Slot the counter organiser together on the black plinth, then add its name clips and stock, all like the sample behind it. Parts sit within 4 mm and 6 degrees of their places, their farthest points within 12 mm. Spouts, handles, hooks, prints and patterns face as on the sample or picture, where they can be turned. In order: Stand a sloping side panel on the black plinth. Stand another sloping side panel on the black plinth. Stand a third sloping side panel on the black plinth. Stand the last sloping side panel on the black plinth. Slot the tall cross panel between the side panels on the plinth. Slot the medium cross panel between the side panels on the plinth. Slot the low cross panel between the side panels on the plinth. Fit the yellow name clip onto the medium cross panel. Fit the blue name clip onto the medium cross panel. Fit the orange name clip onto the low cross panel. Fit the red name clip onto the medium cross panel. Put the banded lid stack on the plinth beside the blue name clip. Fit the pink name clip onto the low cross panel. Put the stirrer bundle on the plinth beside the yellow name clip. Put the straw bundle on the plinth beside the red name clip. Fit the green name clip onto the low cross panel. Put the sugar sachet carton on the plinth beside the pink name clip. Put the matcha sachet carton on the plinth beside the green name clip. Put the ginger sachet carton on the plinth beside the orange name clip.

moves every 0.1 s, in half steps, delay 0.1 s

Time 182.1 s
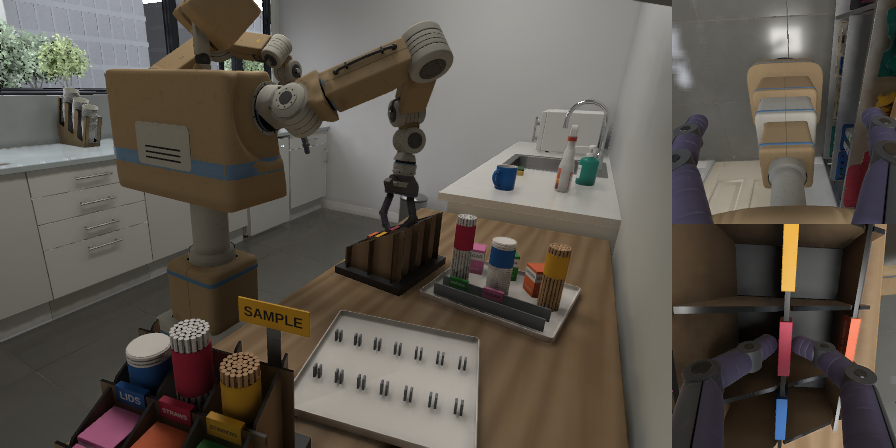C519 R543590505490598485422502562011t500486645i500514646e546483475 L464550588500600500585500447126t500575646i500426647e409471591

Rt500499500i500503500
Rt500497501
hold
Rt500497501
R498492498i500501501
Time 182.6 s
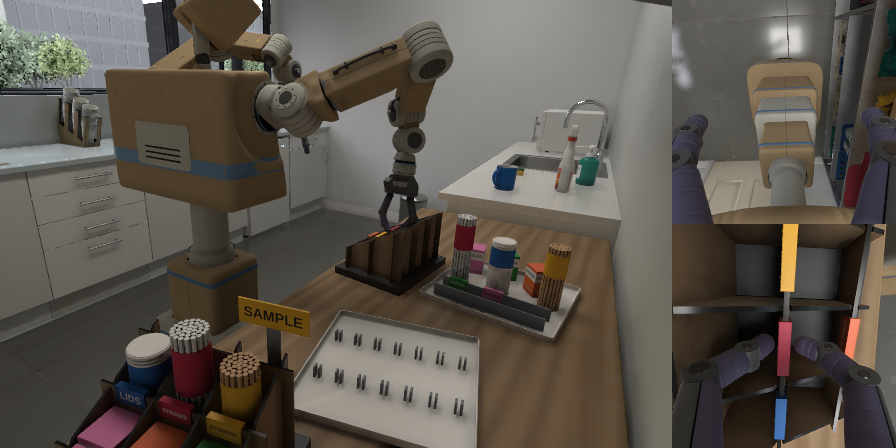C519 R543590505490598485422502562016t500483645i500516646e546483475 L464550588500600500585500447126t500575646i500426647e408471591

R498474498
R496452500t500493500i500507500
R498430498500502498500t500481500i500518500
R505418495500506498500t500478500i500522500
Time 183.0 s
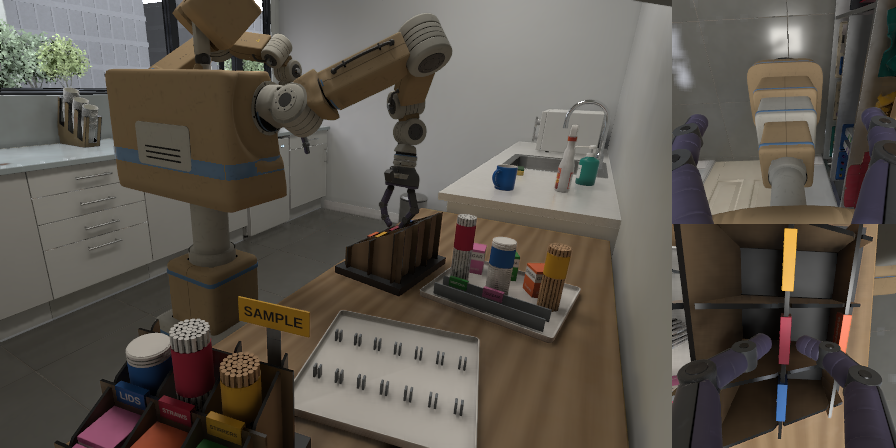C519 R543583505491599486422502563024t500479646i500520647e544480473 L464550588500600500585500447126t500575646i500426647e408471591

R522428482498520496500
R544450471499536494500
R565462457499554492500
R581468447499564488500
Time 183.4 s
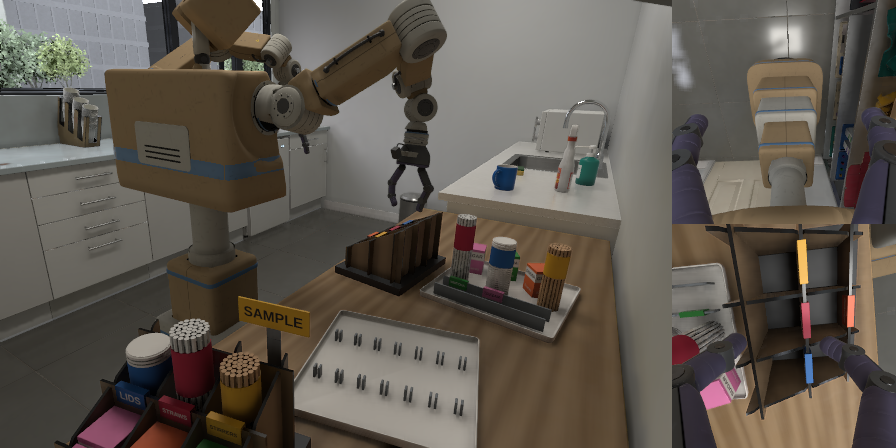C519 R551570500492599488436504577063t500460646i500539647e539474465 L464550588500600500585500447126t500575646i500426647e409471591

R585470443499568488500e490494481
R583472443499570488500e491488495
R587476444499570488500e498496500
R587482446501570488500e509512505
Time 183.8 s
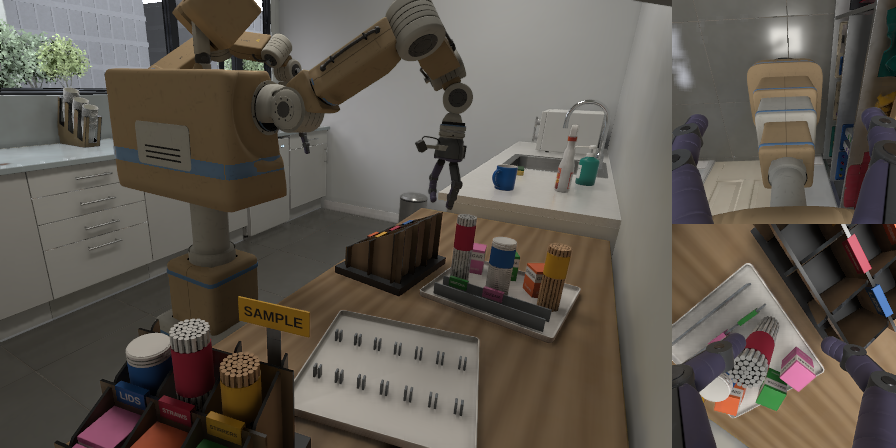C519 R570564488494600492484507599064t500459646i500540647e536473459 L464550588500600500585500447126t500575646i500426647e408471591

R585492445501568488500
R583502445501568490500
R581518447503566492500
R574532452503562492500
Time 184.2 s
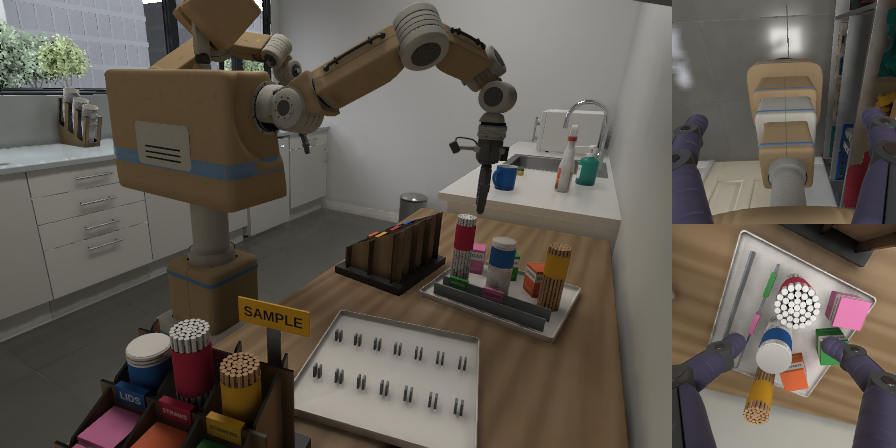C519 R589564477497600497536504593064t500459646i500540647e539477460 L464550588500600500585500447126t500575646i500426647e408471591

R557534460503548494500
R539528472501532494500
R518514486500516496500
hold
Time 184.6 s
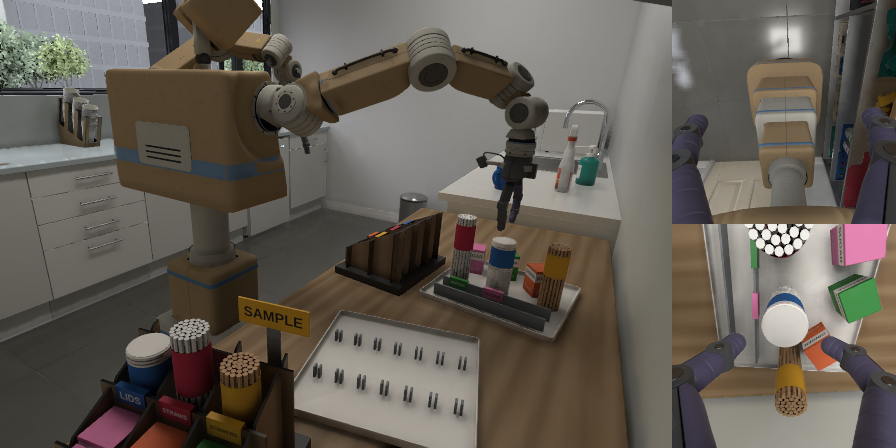C519 R601571469499600500563501577064t500459646i500540647e545487465 L464550588500600500585500447126t500575646i500426647e408471591

hold
hold
R496498498
hold
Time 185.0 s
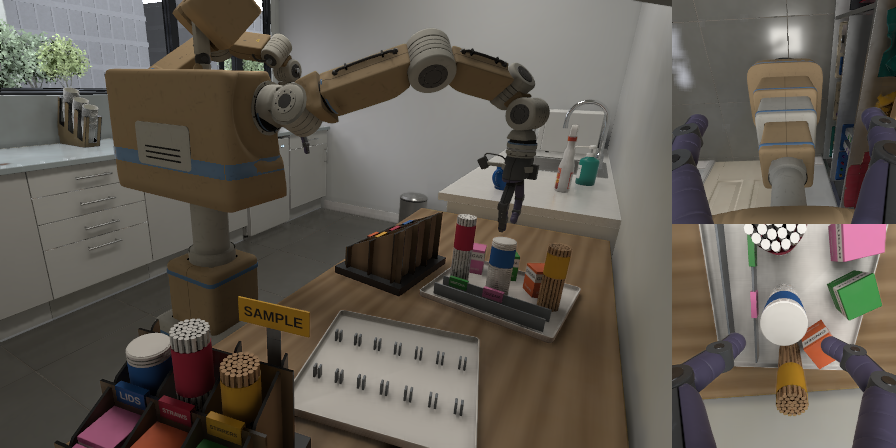C519 R601571469500600500564500577064t500459646i500540647e546487465 L464550588500600500585500447126t500575646i500426647e408471591

R494506499
R494524499500502498500
R494536499
R494540499
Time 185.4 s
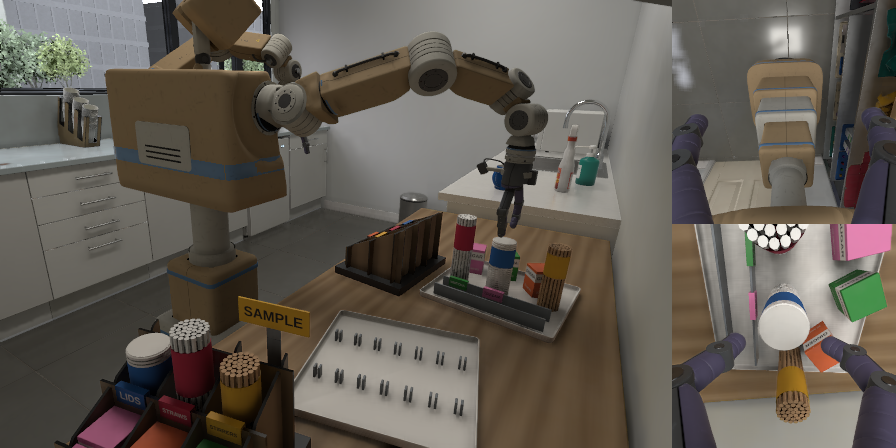C519 R601575469500600500564500577064t500459646i500540647e546489464 L464550588500600500585500447126t500575646i500426647e408471591

R494534499
R494528499
R494518499
hold
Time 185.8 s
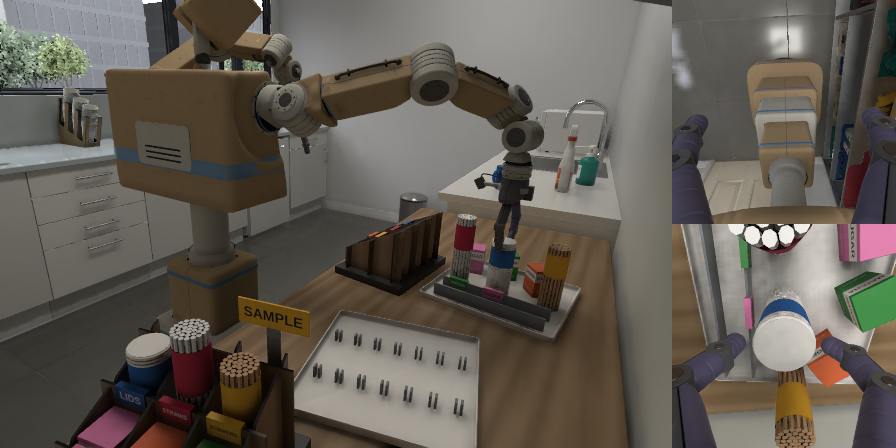C519 R601583469500600500564500576064t500459646i500540647e547494462 L464550588500600500585500447126t500575646i500426647e408471591

R494498499
Rt500505500i500495500
hold
Rt500505500i500495500
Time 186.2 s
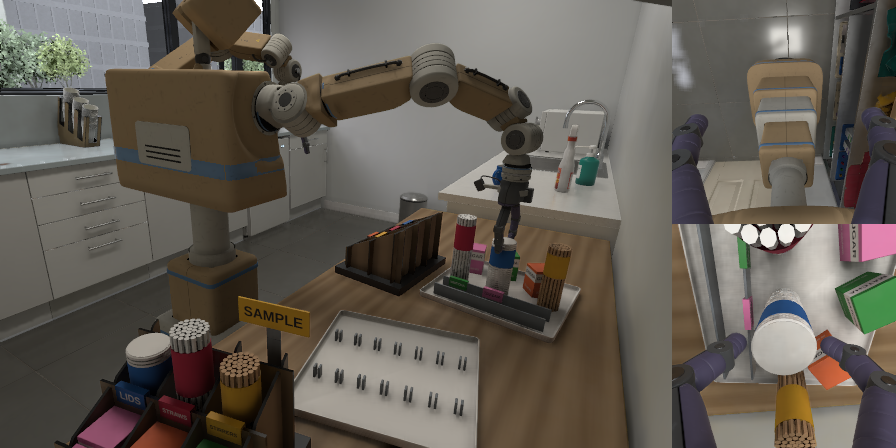C519 R601583469500600500564500577060t500461646i500538647e547494462 L464550588500600500585500447126t500575646i500426647e408471591

Rt500505500i500495500
Rt500505500i500495500
Rt500505500i500495500
Rt500501500i500499500
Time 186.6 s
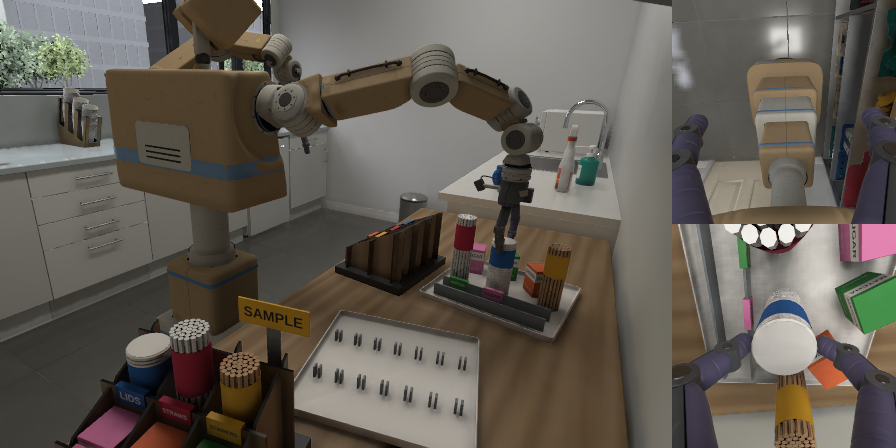C519 R601583469500600500564500577050t500467646i500533647e547494462 L464550588500600500585500447126t500575646i500426647e408471591

Rt500503500i500493499
Rt500507498i500488497
Rt500509498i500485496
R496494500i500487497
R496482500t500510498i500486497
R494470499
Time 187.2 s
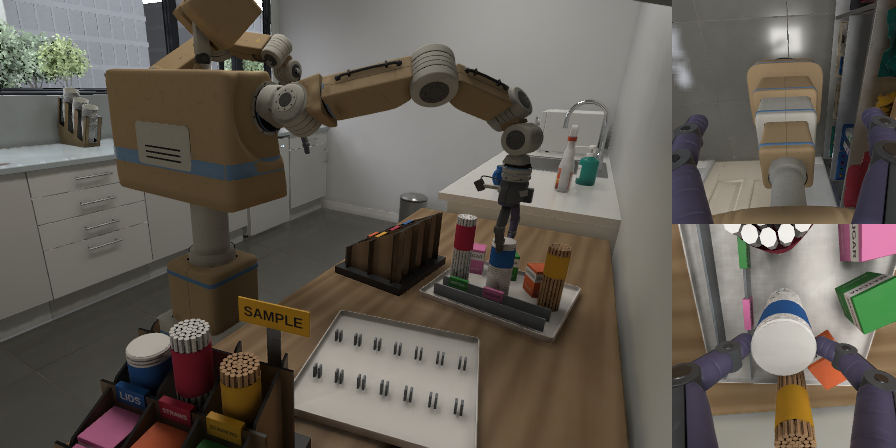C519 R601583469500600500564500577048t500467646i500531646e547494462 L464550588500600500585500447126t500575646i500426647e408471591

R494462497
R494462497
R494474499
hold
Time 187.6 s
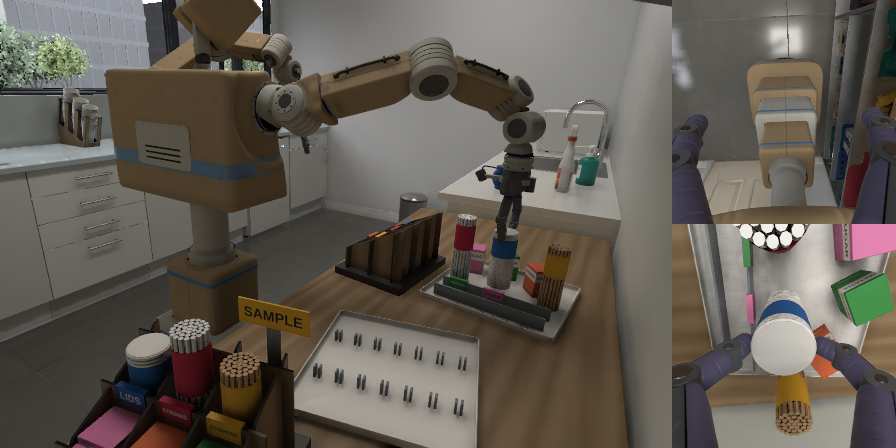C519 R601577469500600500564500577047t500467646i500531646e546491462 L464550588500600500585500447126t500575646i500426647e408471591

hold
hold
hold
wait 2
R492496497
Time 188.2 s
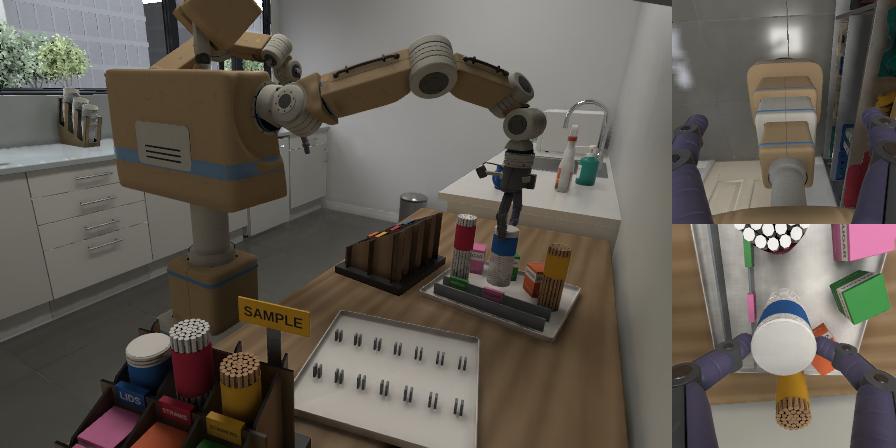C519 R601576469500600500564500577047t500467646i500531646e546490463 L464550588500600500585500447126t500575646i500426647e408471591

hold
R494496499
hold
hold
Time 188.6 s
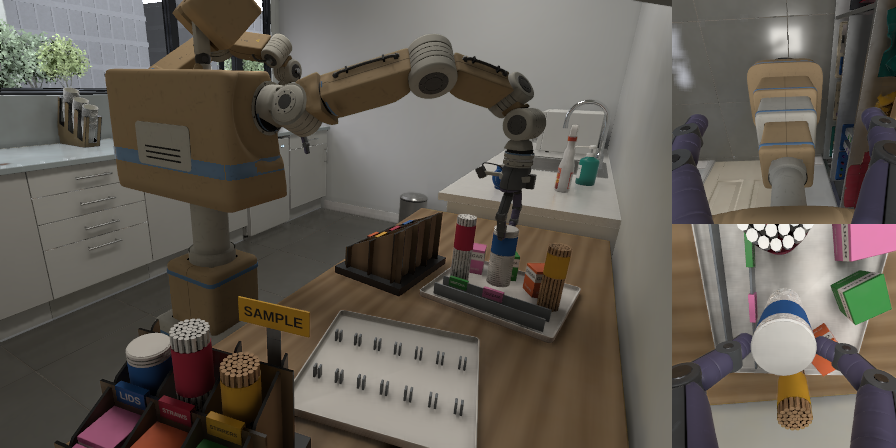C519 R601576469500600500564500577047t500467646i500531646e546490462 L464550588500600500585500447126t500575646i500426647e408471591

R492472501
R490448503
R487422507
R485404510
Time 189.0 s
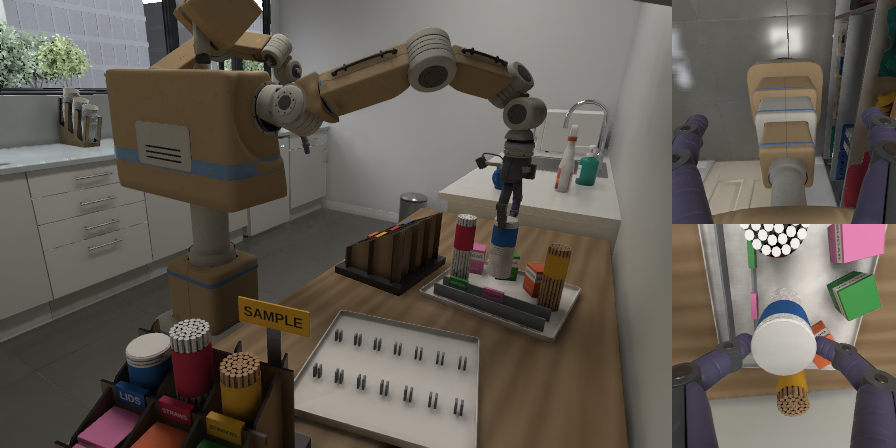C519 R600569470500600500564500577047t500467646i500531646e545487463 L464550588500600500585500447126t500575646i500426647e408471591

R484394512e479442538
R483392510e478440548
R483396510
R482402514
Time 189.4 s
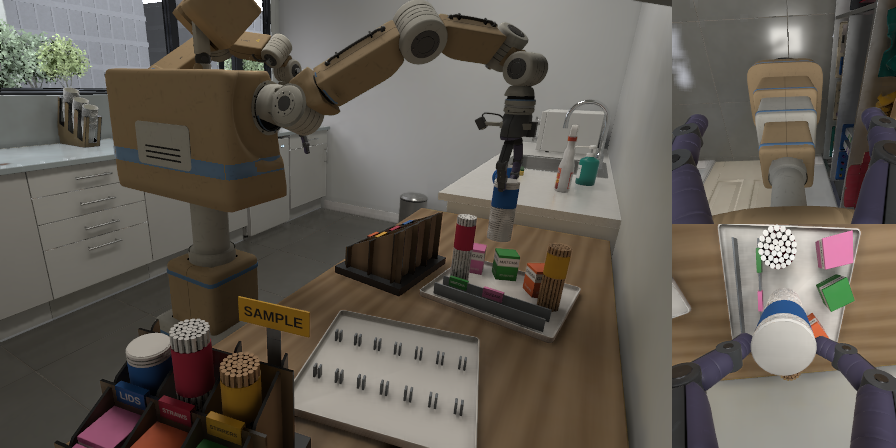C519 R598546472501600500564499577047t500467646i500531646e540474468 L464550588500600500585500447126t500575646i500426647e408471591

R473430525
R459456538e472464513
R441480554500498502500e465464488
R428490568e462466478
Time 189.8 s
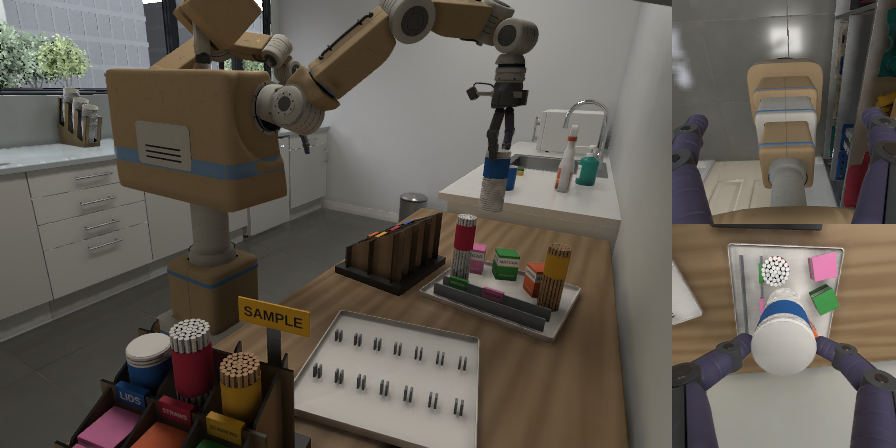C519 R591533479501600500564500577047t500467646i500531646e534465474 L464550588500600500585500447126t500575646i500426647e408471591

R423496574e470476478
R423502574e482488482
R425510576
R427518574502500502500
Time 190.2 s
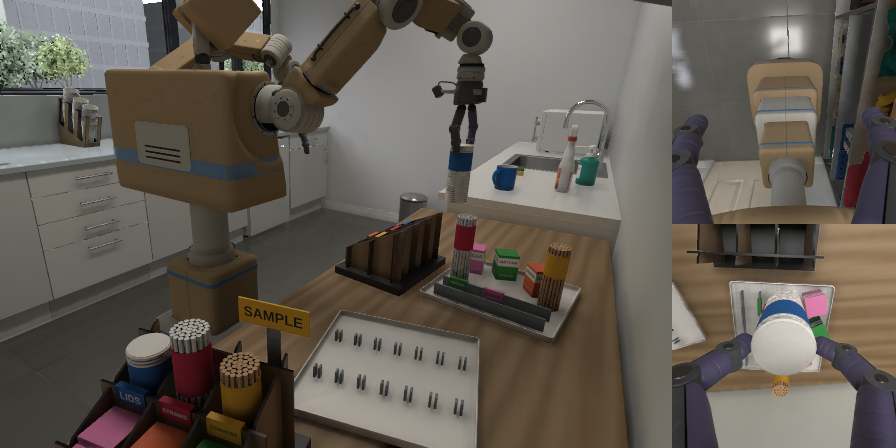C519 R575533496501600499564500577047t500467646i500531646e526459468 L464550588500600500585500447126t500575646i500426647e408471591

R429526570
R436532563502498502500
R453538545
R473536525
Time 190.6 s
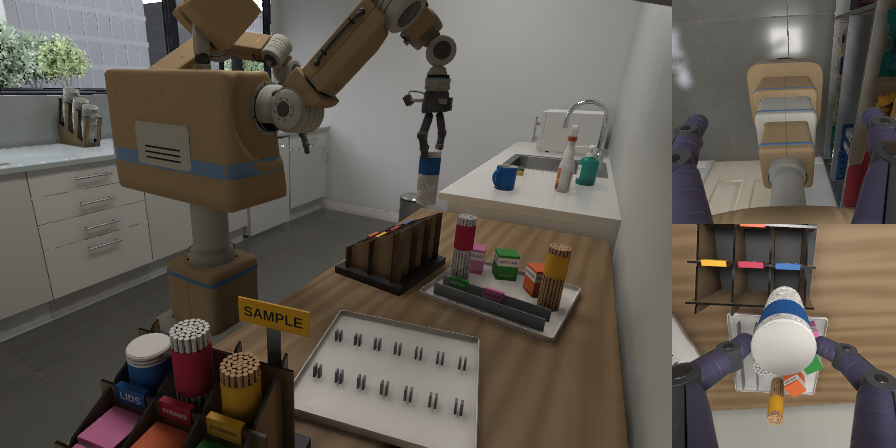C519 R562540510500600499563501578047t500467646i500531646e527460467 L464550588500600500585500447126t500575646i500426647e409471591

R487522511
hold
hold
hold
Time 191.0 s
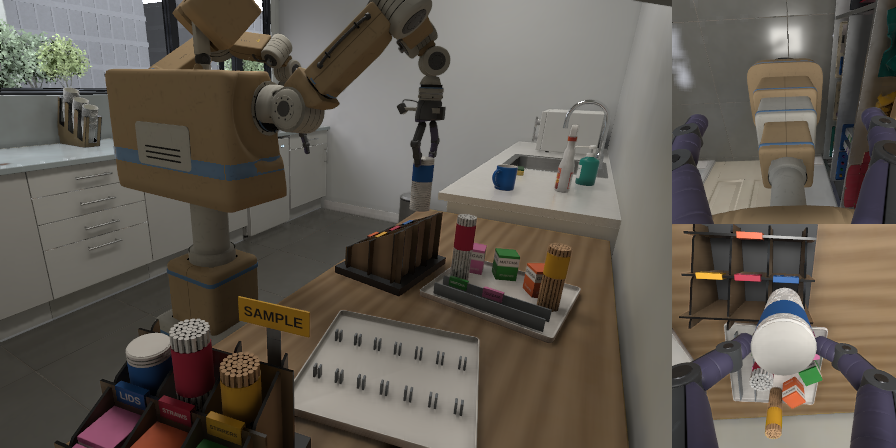C519 R560544512500600499563501578047t500467646i500531646e530463467 L464550588500600500585500447126t500575646i500426647e409471591

R498516500502500502500
R500534498
R502540496502502502500
R500538496
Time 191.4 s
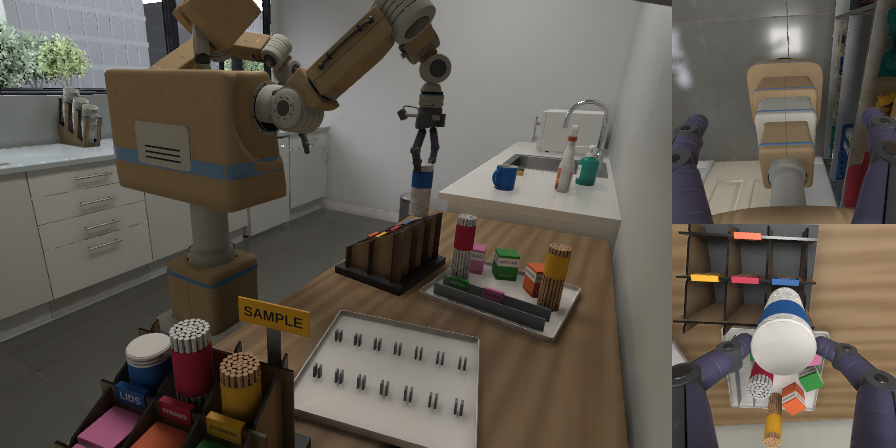C519 R560549512498600500563501578047t500467646i500531646e532465466 L464550588500600500585500447126t500575646i500426647e408471591

R496536498
R496534500
R496540500
R496546500
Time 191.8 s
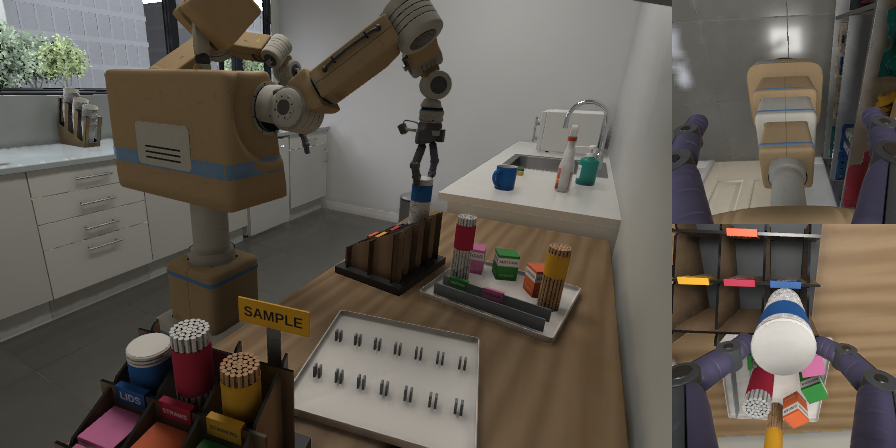C519 R560558512498600501563501577047t500467646i500531646e536470465 L464550588500600500585500447126t500575646i500426647e408471591

R496560500
R496568500
R496558500
R494546499
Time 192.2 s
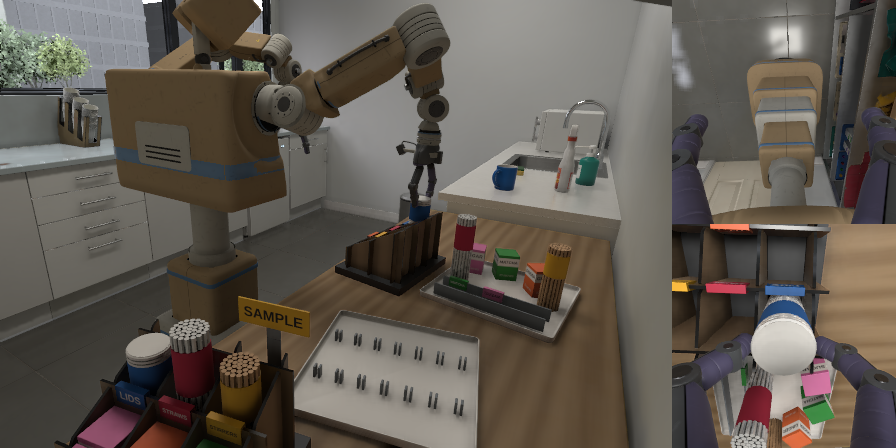C519 R560573512497600500564501577047t500467646i500531646e541477467 L464550588500600500585500447126t500575646i500426647e408471591

R494534499
R496520500
R498508500
R496500498
